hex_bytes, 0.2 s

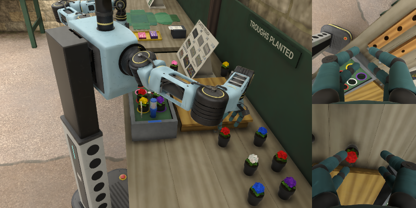R 307 699 844, -11 99 0, -93 -10 -35, 62, tips 19 -39 131, 19 39 131, -19 39 131, -19 -39 131. L -180 611 1450, 0 100 0, 53 0 85, 16, tips 18 16 131, 19 -16 131, -19 -16 131, -19 16 131. Base. Camera 862, 1 59 81, 100 -2 0

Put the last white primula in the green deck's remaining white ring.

A3571D8357DB7FB8DF701800800800800800800800800800800800800800800800800800800DA5800800800800800800800800800800800800800800800
